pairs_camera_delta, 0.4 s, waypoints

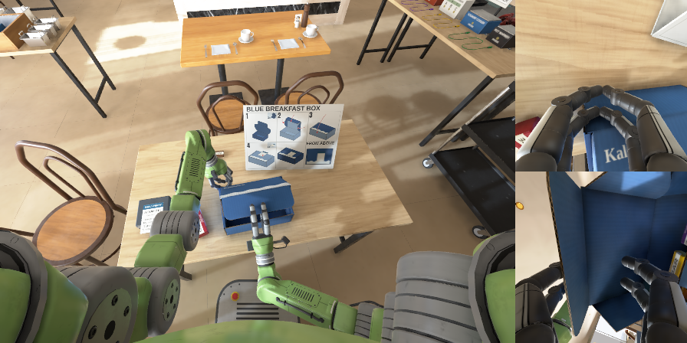R -2 126 713, -16 -96 22, -6 23 97, 71, tips 18 -49 145, 18 38 147, -18 38 147, -18 -53 144. L -139 53 882, 24 61 76, 96 -29 -8, 0, tips 19 8 146, 18 -5 146, -18 -8 146, -18 5 145. Base. Head 0 57. Camera 831, 0 -54 -84

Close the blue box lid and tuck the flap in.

R: position x=+0 y=+0 z=+0 grip=-61 thumb thumb_x=+0 thumb_y=+25 thumb_z=-2 index index_x=+0 index_y=-32 index_z=-8 middle middle_x=+0 middle_y=-32 middle_z=-8 ring ring_x=+0 ring_y=+39 ring_z=-3 | L: position x=+1 y=+1 z=+0 rotation rx=+0.0 ry=+0.0 rz=+0.0 thumb thumb_x=+0 thumb_y=-2 thumb_z=-2 index index_x=+0 index_y=+3 index_z=-2 middle middle_x=+0 middle_y=+5 middle_z=-2 ring ring_x=+0 ring_y=-3 ring_z=-1 | base forward=+0 left=+0 turn_left=+0.0 | head pan=-0.1 tilt=-0.1
